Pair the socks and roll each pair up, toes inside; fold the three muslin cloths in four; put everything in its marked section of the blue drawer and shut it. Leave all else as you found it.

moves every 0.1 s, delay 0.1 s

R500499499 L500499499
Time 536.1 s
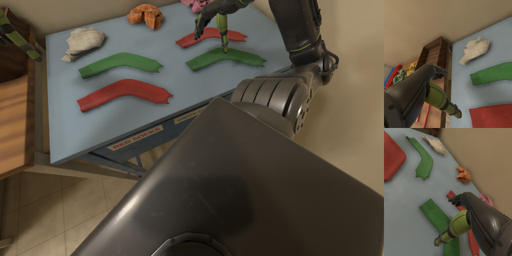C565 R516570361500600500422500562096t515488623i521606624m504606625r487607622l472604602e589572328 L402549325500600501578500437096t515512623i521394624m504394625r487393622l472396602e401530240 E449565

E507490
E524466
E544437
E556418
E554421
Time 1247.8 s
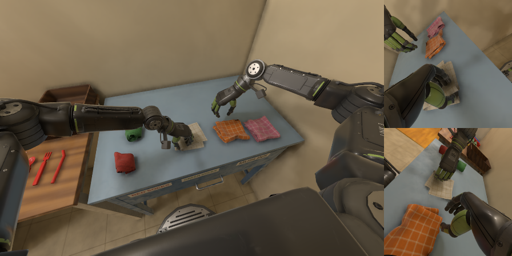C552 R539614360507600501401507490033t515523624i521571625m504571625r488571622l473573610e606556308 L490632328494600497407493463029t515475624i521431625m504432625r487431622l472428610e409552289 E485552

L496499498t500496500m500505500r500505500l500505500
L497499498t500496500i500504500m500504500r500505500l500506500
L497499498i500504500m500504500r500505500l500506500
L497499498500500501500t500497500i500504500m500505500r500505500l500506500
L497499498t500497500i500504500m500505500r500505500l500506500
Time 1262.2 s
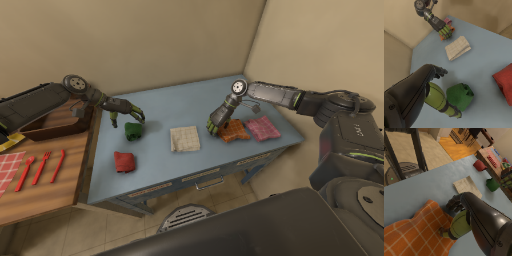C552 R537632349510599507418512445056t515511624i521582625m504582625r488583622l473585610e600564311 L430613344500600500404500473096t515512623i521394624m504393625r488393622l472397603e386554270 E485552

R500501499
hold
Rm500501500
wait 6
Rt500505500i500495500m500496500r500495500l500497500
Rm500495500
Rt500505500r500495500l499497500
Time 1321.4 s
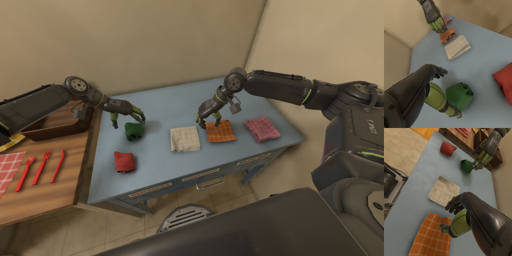C552 R522614342521598500402521502038t515521624i521573626m504573626r488574621l472576609e602557311 L430615344500600500404500473096t515512623i521394624m504393625r488393622l472397603e386555270 E485552

R504495498501512504500 L500508499
R504495497501513504500 L499508499
R503495497501513504500 L499509499
R503495498501513504500 L500509499
R504496498501513504500 L500508499
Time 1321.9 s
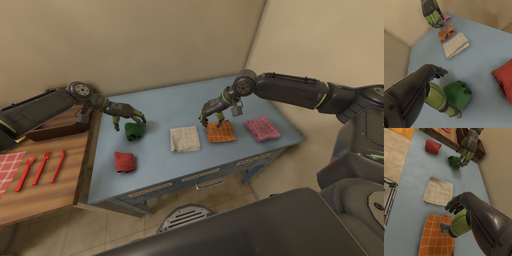C552 R523611341513599497404513525038t515521624i521573626m504573626r488574621l472576609e608555306 L430620345500600500404500473096t515512623i521394624m504393625r488393622l472397603e387558271 E485552

R503496497502513504500 L500508499
R503497497502513504500 L500509499
R503497498502513503500 L500509499
R502497499502513503500 L499508500
R502498498502513503500 L499508500
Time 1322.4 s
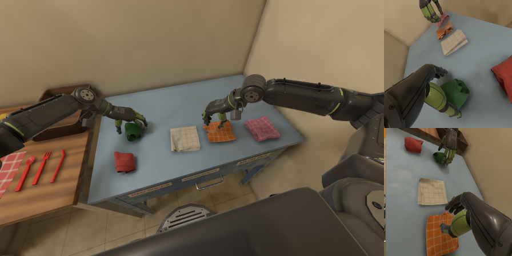C552 R525610341505600498412506548038t515521624i521573626m504573626r488574621l472576609e613555301 L430625345500600500404500473096t515512623i521394624m504393625r488393622l472397603e388561271 E485552

R502498498502513503500 L500508499
R502498498502512503500 L500507499
R502498498502510503500 L500506499
R501498498502508502500 L500505499
R501498499501506501500 L500504499
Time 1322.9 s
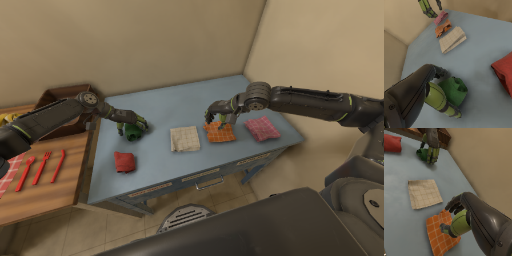C552 R526610340499600501426499567038t515521624i521573626m504573626r488574621l472576609e616556297 L430630345500600500404500473096t515512623i521394624m504393625r488393622l472397603e389563272 E485552

R501499499500504501500 L500502499
R500499499500503501500 L500501499
R500499498
hold
hold
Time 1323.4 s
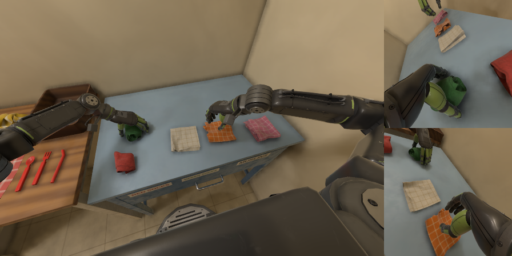C552 R526609340497600502431497572038t515521624i521573626m504573626r488574621l472576609e616556297 L430632345500600500404500473096t515512623i521394624m504393625r488393622l472397603e389564272 E485552

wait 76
L500500499t500486501i500508501m500509500r500508500l500507504
L500501499t500483501i500512501m500513500r500512500l500510505
Lt500484501i500514500m500513500r500511500l500510505
L500500499t500486500i500512500m500513500r500511500l500511503
Lt500486500i500513500m500512500r500511500l500511501
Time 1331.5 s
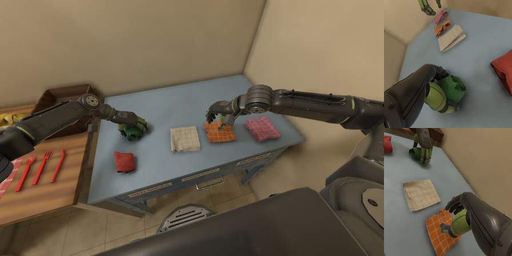C552 R526609340497600502431497572038t515521624i521573626m504573626r488574621l472576609e616556297 L430632345500600500404500473072t515495624i521408625m504407625r488405622l472408608e389565272 E485552

Lt500487500i500513500m500512500r500511500l500513500
Lt500489500i500512500m500512500r500511500l500511500
Lt500491500i500512500m500512500r500512500l500512500
Lt500492500i500512500m500512500r500512500l500511500
Lt500491500i500511500m500512500r500512500l500505500
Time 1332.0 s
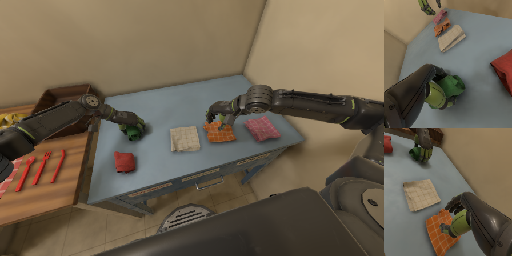C552 R526609340497600502431497572038t515521624i521573626m504573626r488574621l472576609e616556297 L430632345500600500404500473039t515479624i521426625m504424625r488422622l472426609e389565272 E485552

Lt500498500i500502500m500501500l500502500
Lt501490497i500505498m500502499r500508500l500503500
Lt502483495i500510497m500504498r500507500l500505500
Lt502482496
Lt501488497
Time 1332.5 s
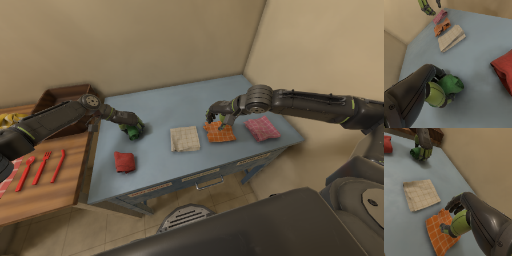C552 R526609340497600502431497572038t515521624i521573626m504573626r488574621l472576609e616556297 L430632345500600500404500473019t515469623i521436624m504433624r488436622l472434609e389565272 E485552

Lt501490497m500503500
Lt501490497m500504500r500502499l500501500
Li499508499l500502500
Lt501489497i499508498
Li499509498m500504499r500502500l500502500
Lt501490497i500508498r500503500
Lt501492497i500507498
Lt501494499i500506499m500502500l500501500
Lt501496499i500504499
Lt500497500m500501500
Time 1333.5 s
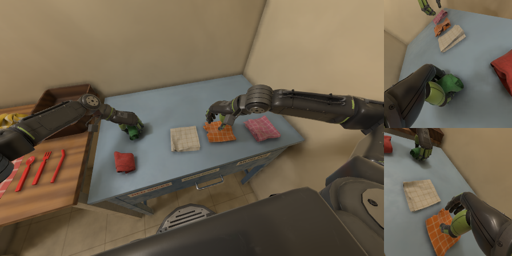C552 R526609340497600502431497572038t515521624i521573626m504573626r488574621l472576609e616556297 L430632345500600500404500473017t515469624i521438625m504437625r487441622l472440609e389565272 E485552

Lt500497499i500503499r500502500l501501500
Lt500498500
Lt500498500i500502500
Lt500498500
hold
Lr500502499l500501500
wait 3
Lt501493499i499504499m501502500
Lt501487497i499507498m501503499
Lt502482494i499510497m500505498
Lt502482494i500511497m500505498
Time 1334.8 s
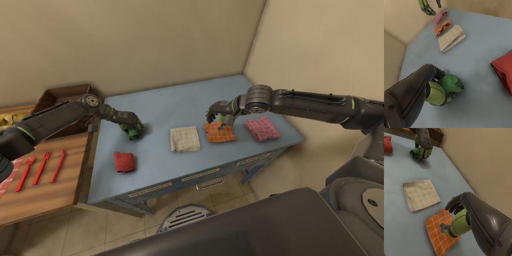C552 R526609340497600502431497572038t515521624i521573626m504573626r488574621l472576609e616556297 L430632345500600500404500473015t515468624i521438625m504438625r487443622l473442609e389565272 E485552

Lr500502500
hold
Ll500501500
hold
Lm500505499
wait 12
L500497498
L500494498
L500492499e499493500
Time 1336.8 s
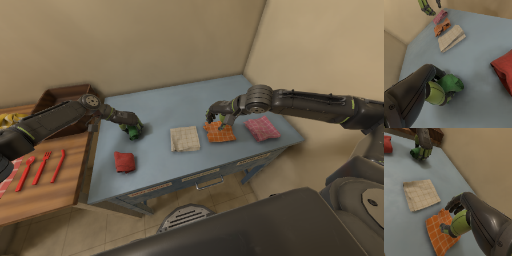C552 R526609340497600502431497572038t515521624i521573626m504573626r488574621l472576609e616556297 L430632345500600500404500473012t515466624i522439626m504439625r487443622l473443609e389564272 E485552

L500489499
L501487498
L501485498
L501485498
L500485498
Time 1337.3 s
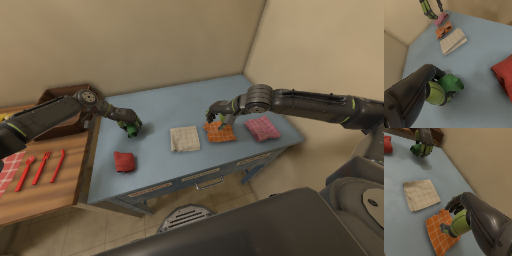C552 R526609340497600502431497572038t515521624i521573626m504573626r488574621l472576609e616556297 L430626345500600500404500473012t515466624i522439626m504439625r487443622l473443609e388561271 E485552

L500487499
L501489499
L501491498
L500493499
L500495499
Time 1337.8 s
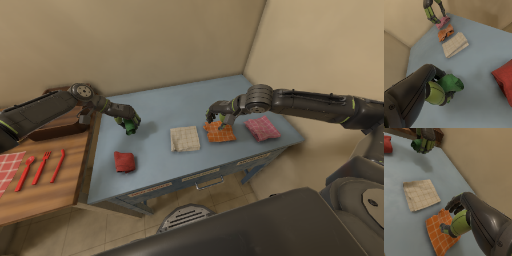C552 R526609340497600502431497572038t515521624i521573626m504573626r488574621l472576609e616556297 L431620344500600500404500473012t515466624i522439626m504439625r487443622l473443609e387558270 E485552

hold
hold
hold
L500498499
L501496499
L502494499501500501500
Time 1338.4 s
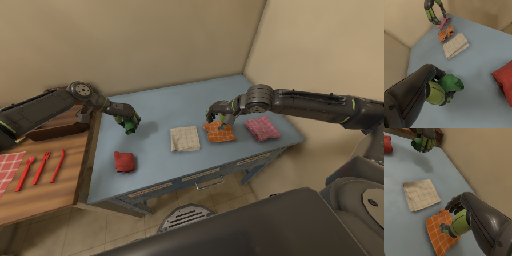C552 R526609340497600502431497572038t515521624i521573626m504573626r488574621l472576609e616556297 L431619344500600500404500473012t515466624i522439626m504439625r487443622l473443609e387558270 E485552

L502492499
L502492499
L502491499
L503491499
L502492499e501493502
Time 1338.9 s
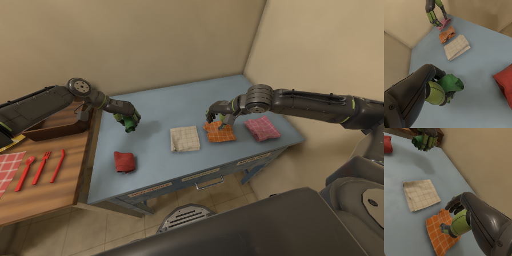C552 R526609340497600502431497572038t515521624i521573626m504573626r488574621l472576609e616556297 L432615344499600501404499473012t515466624i522439626m504439625r487443622l473443609e386555270 E485552

L502494499
L501495499
L501497499
hold
hold
hold
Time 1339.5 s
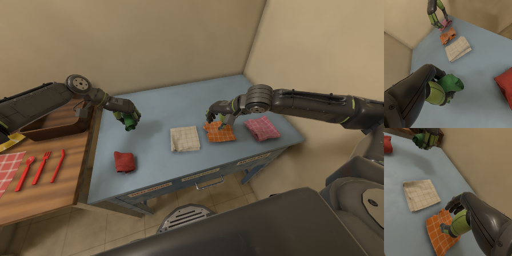C552 R526609340497600502431497572038t515521624i521573626m504573626r488574621l472576609e616556297 L433613344499600501404500473012t515466624i522439626m504439625r487443622l473443609e386554271 E485552

hold
B499500500
B497500500
B495501500
B494501500
B493501500
B492501500
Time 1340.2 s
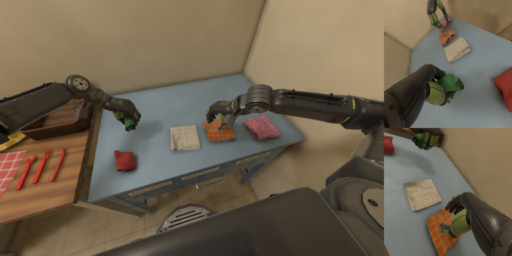C552 R526609340497600502431497572038t515521624i521573626m504573626r488574621l472576609e617556296 L433613344499600500404499473012t515466624i522439626m504439625r487443622l473443609e386554270 E485552

B491501500
B490501500
B490501500
B490501500
B490501500
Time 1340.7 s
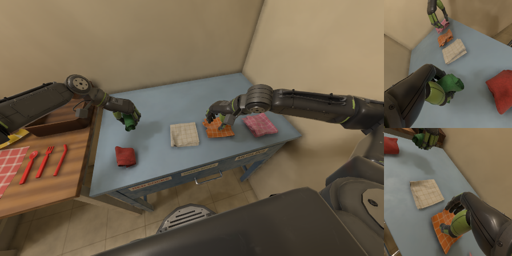C552 R526609340497600502431497572038t515521624i521573626m504573626r488574621l472576609e616556296 L433613344499600500404499473012t515466624i522439626m504439625r487443622l473443609e386554271 E485552

B490501500
B491501500
B491501500
B492501500
B493501500
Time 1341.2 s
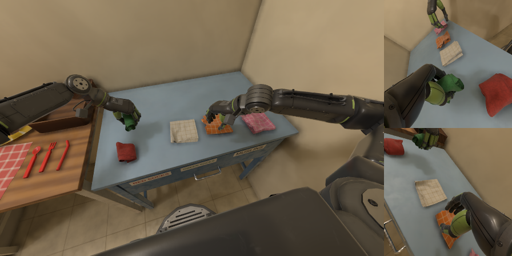C552 R526609340497600502431497572038t515521624i521573626m504573626r488574621l472576609e616556297 L433613344499600500404499473012t515466624i522439626m504439625r487443622l473443609e386554271 E485552

B495501500
B496500500
hold
hold
B499500500
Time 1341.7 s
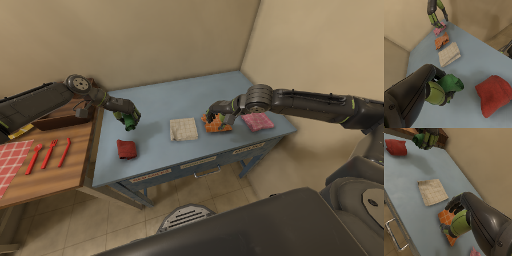C552 R526609340497600502431497572038t515521624i521573626m504573626r488574621l472576609e616556297 L433613345499600501404500473012t515466624i522439626m504439625r487443622l473443609e387554271 E485552

B498501500
B496501500
B495501500
B493500500
B492501500
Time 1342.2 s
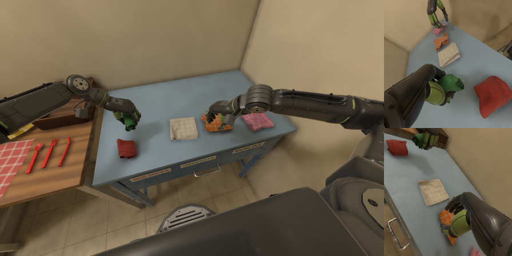C552 R526609340497600502431497572038t515521624i521573626m504573626r488574621l472576609e617556296 L433613344499600500404500473012t515466624i522439626m504439625r487443622l473443609e387554270 E485552

B492501500
B491501500
B490501500
B490501501
B490501500
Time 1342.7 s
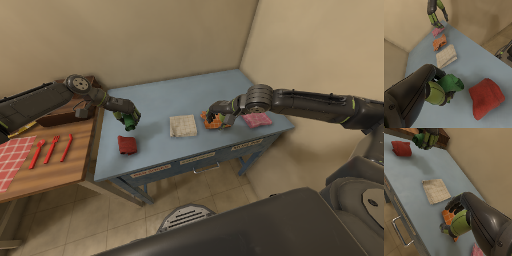C552 R526609340497600502431497572038t515521624i521573626m504573626r488574621l472576609e617556296 L433613344499600500404499473012t515466624i522439626m504439625r487443622l473443609e387554270 E485552

B490501500
B490501500
B491501500
B492501500
B493501500
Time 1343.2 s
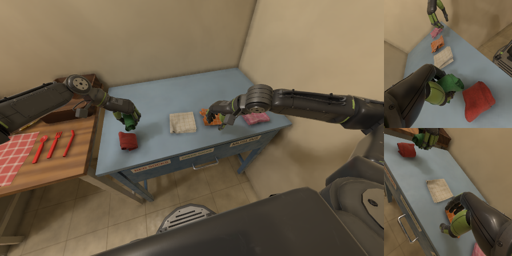C552 R526609340497600502431497572038t515521624i521573626m504573626r488574621l472576609e616556297 L433613344499600501404499473012t515466624i522439626m504439625r487443622l473443609e386554271 E485552

B494501500
B495500500
hold
B499500500
hold
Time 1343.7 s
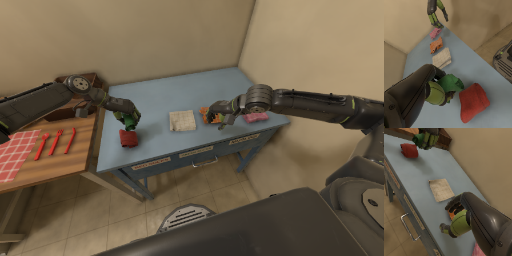C552 R526609340497600502431497572038t515521624i521573626m504573626r488574621l472576609e616556297 L433613345499600501404500473012t515466624i522439626m504439625r487443622l473443609e387554271 E485552

B498501500
B497501500
B495501500
B494500500
B492500500
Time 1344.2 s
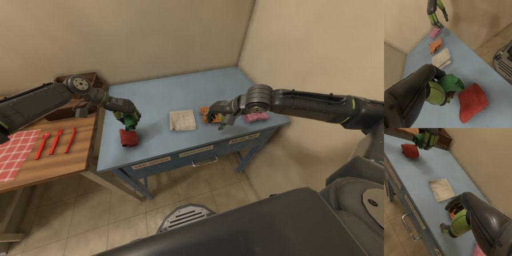C552 R526609340497600502431497572038t515521624i521573626m504573626r488574621l472576609e617556296 L433613344499600500404500473012t515466624i522439626m504439625r487443622l473443609e387554270 E485552

B492501500
B491501500
L499499499 B490501500
R499499499 B490501500
B490501500
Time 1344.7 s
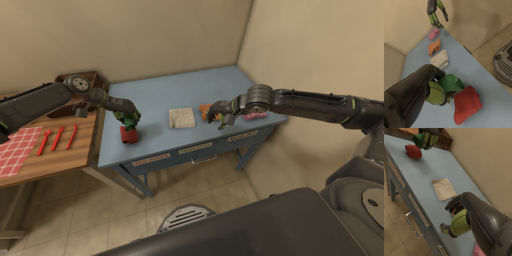C552 R526609340497600502431497572038t515521624i521573626m504573626r488574621l472576609e617556296 L433613344499600500404499473012t515466624i522439626m504439625r487443622l473443609e387554270 E485552

B490501500
B490501501
B491501500
B492501500
B494501500
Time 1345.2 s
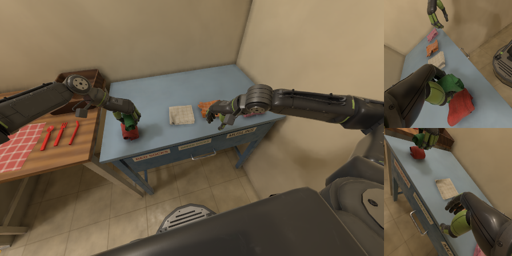C552 R526609340497600502431497572038t515521624i521573626m504573626r488574621l472576609e616556297 L433613344499600501404499473012t515466624i522439626m504439625r487443622l473443609e386554271 E485552

B495501500
B496501500
B497500500
hold
B494501500
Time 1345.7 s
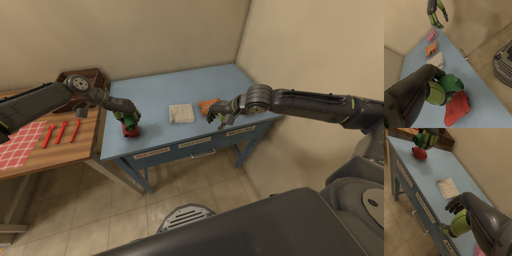C552 R526609340497600502431497572038t515521624i521573626m504573626r488574621l472576609e616556297 L433613344499600500404500473012t515466624i522439626m504439625r487443622l473443609e387554271 E485552

B486502500
B484502500
hold
hold
hold
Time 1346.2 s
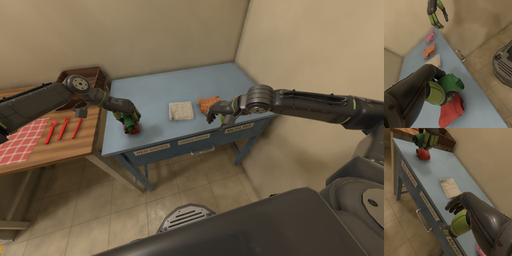C552 R526608340497600503431496572038t515521624i521573626m504573626r488574621l472576609e616556298 L433612345499600501404500473012t515466624i522439626m504439625r487443622l473443609e386554272 E485552

hold
hold
hold
hold
hold
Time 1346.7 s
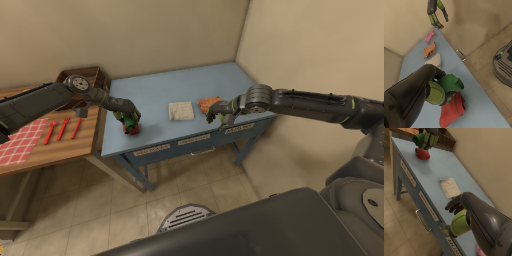C553 R526609340497600502431497572038t515521624i521573626m504573626r488574621l472576609e617556296 L433613344499600500404499473012t515466624i522439626m504439625r487443622l473443609e386554270 E485552

hold
hold
hold
hold
hold
